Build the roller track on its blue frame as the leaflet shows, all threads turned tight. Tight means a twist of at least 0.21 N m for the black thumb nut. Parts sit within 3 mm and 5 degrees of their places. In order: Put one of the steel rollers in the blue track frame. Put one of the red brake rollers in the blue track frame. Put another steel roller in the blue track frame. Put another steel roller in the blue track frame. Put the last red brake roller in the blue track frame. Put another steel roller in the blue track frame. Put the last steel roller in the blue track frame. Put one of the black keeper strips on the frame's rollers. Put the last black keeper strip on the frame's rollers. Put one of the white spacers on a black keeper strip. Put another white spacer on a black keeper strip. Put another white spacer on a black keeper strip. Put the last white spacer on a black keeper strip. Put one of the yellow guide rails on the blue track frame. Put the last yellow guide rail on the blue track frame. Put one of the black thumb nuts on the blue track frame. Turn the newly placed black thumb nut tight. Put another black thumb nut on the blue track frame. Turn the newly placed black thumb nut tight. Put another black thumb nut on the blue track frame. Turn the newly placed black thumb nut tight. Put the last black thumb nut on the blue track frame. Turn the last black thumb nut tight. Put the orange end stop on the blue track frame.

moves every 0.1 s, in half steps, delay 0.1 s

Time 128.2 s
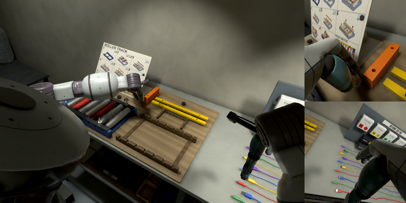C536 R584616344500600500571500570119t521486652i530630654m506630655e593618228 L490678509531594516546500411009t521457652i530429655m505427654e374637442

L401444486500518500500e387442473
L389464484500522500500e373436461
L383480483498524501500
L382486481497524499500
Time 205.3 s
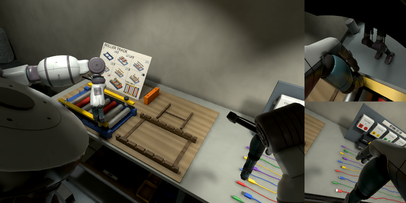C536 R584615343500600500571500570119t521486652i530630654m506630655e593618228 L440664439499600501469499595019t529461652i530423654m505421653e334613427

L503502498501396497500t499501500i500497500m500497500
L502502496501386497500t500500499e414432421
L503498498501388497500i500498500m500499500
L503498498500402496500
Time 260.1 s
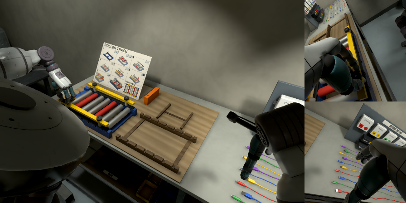C536 R584616344500600500571500570119t521486652i530630654m506630655e593618228 L386664474498600499407498537025t522467653i530421654m505421655e304600397

L501500497502400496500i500498500
L499500498503404498500i500501500
L500498500503414498500i500501500
L502498499502428499500t499500501i500499500m500498500
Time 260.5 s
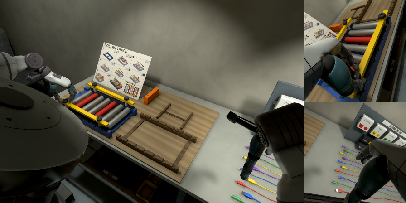C536 R584615344500600500571500570119t521486652i530630654m506630655e593618228 L386664474499600499405499469028t523467652i530419654m505419655e295593381

L502500499502434499500e496446465
L500502500502438499500
L500500500502442499500t499500500i500499501
L500498500503444501500m501499500e508450490
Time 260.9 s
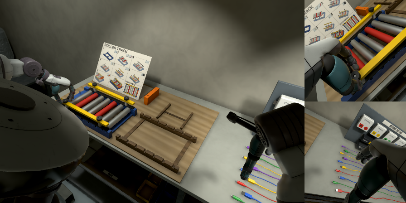C536 R584616344500600500571500570119t521486652i530630654m506630655e593618228 L386664473500600499429499430029t522467653i530418654m505417655e294582374

L502502499503448501500t499498500m501502500e505478497
L500502500503464501500t499495500i500504500m500506500
Li500506500e496510498
Lt500501500i500507500m500506500
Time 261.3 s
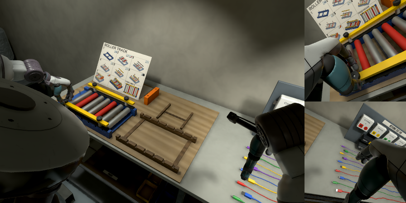C536 R584616343500600500571500570119t521486652i530630654m506630655e593618228 L387664473500600500453500412025t521465653i530419655m506421655e296576373

L498500501500500500500t500501500i500504500m500506500
Lt500495499i500504499m500502499
Lt501482495i500510496m500504497
Lt502472491i499517494m501507496
L500500500500502500500t503469490i499519493m501509496
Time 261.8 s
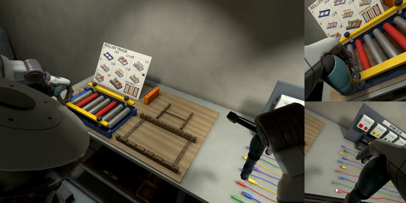C536 R584616344500600500571500570119t521486652i530630654m506630655e593618228 L387664474501600500454500411021t522465653i530423655m505424655e295577373

L500500500500520500500t503471490e508476502
L498498501500540500500e509474504
L498498501500552500500
L498498501500556500500
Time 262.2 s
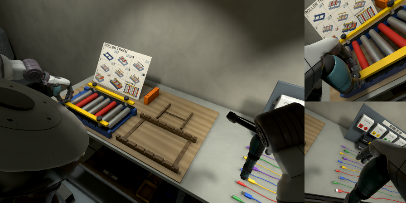C536 R584615344500600500571500570119t521486652i530630654m506630655e593618228 L386664473500600500442500418018t523463653i530423655m506424654e296574373

L498498501500560500500
L500498500500564500500
L500498500500570500500t499473491i499520493
L500498500497576499500
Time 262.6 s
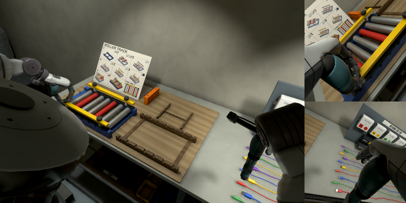C536 R584615344500600500571500570119t521486652i530630654m506630655e593618228 L386664473500600501414500448018t525462653i530423655m506425654e295583375

L500498500498590501500
L501498502498602501500
L501498502498612501500
L501498502498618501500t497474490
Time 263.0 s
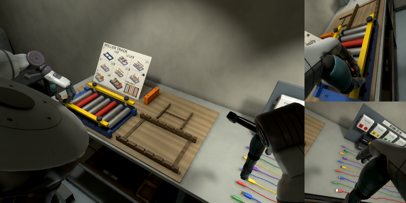C536 R584615344500600500571500570119t521486652i530630654m506630655e593618228 L386664473500600501400500506017t525462653i530423655m505425654e298595387

L501498502498620501500
L500498500498614504500
L500498500498576504500t494475491i500521492
hold
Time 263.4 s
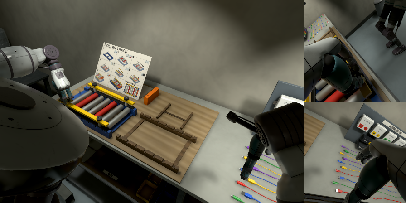C536 R584615344500600500571500570119t521486652i530630654m506630655e593618228 L385665474501600501435500576016t528461652i530423655m505426654e310601405

L499496498t490475491
hold
Lt495482494i498515495m501504498
L501498497500494500500t497494498i499505498m500502499
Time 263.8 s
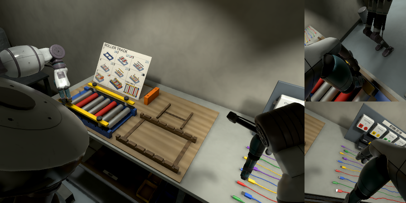C536 R584615344500600500571500570119t521486652i530630654m506630655e593618228 L386665474500600500446500584015t529460653i531423655m505426654e313602408

L500498496500484500500t500501500i501500500m500499500e487506486
L498496497500468500500i501500500
L499496498500450500500t500500499i500499500
L501500497500422500500t500499500m500499500
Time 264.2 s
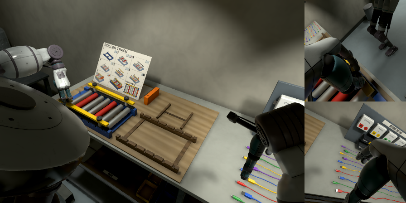C536 R584616344500600500571500570119t521486652i530630654m506630655e593618228 L386664474499600500436499577019t529463653i532422655m505425654e311602406

L502500496500400500500t500502500i500497500m500498500
L501498497502386499500t498504500i499494500m500493500
L502498499503386498500t495505500m501492500
L502498499502396496500t494503500i499498499m501495500e457456411
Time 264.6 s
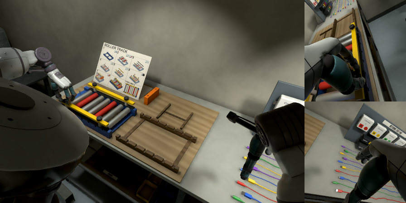C536 R584615344500600500571500570119t521486652i530630654m506630655e593618228 L386665473498600499403498523025t528465653i531418655m505421654e301597392

L502498499502410496500t496500500
L503500501502426496500t497497501i499504500m500502501
L503498501503456498500t498495500m500504500
Li500504500m500505500
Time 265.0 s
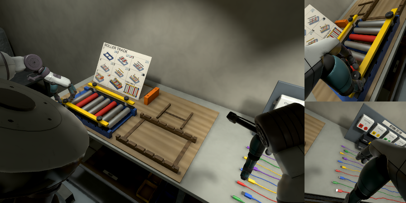C536 R584615344500600500571500570119t521486652i530630654m506630655e594618228 L386664473499600499409499460030t523468653i530417654m506417654e295587378

Lt500499500i500506500m500505500
Lm500505500
Li500505500m500505500
Li500500499m500502500
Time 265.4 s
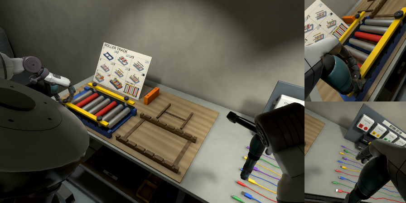C536 R584615344500600500571500570119t521486652i530630654m506630655e594618228 L386664473500600500412500453023t522467654i530423655m506424655e295585376

Lt500490498i500506498m500502499
Lt501479494i500513496m500505497
Lt503470490i499519494m501509496
L500500500500508500500t502470490i499519493m501509496
L500500500500538500500i499520493m501510496
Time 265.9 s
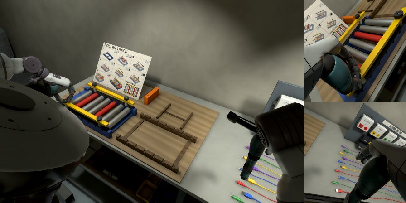C536 R584615344500600500571500570119t521486652i530630654m506630655e594618228 L386664473500600500411500454019t522464653i530424655m506424654e295585376

L498500501498566501500
L498500501498586501500
L499500498498598501500
L499500498498606501500t494472490i500523491m500506497
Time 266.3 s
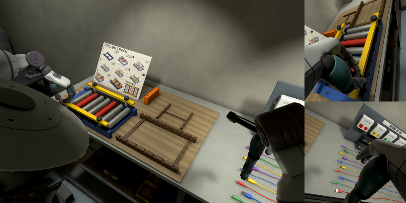C536 R584615344500600500571500570119t521486652i530630654m506630655e593618228 L386664474500600501400500499017t529462653i529423655m506427654e297593383

L499500498498608501500
L499500498499608503500t490475491
L496498498499608503500t486476491
L498498504499582503500
